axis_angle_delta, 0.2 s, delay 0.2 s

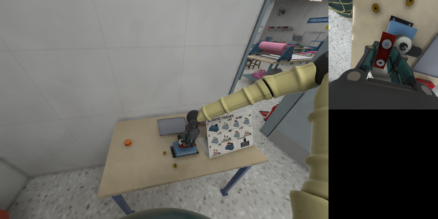R 604 -191 155, 1 0 -100, 99 15 0, 31. Camera 138 -4 784, 81 -3 -59, -4 -100 0

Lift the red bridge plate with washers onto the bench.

position: -3.8 -0.5 -4.1; rotation: -0.11 0.99 0.07 0.2; gripper: 1.5
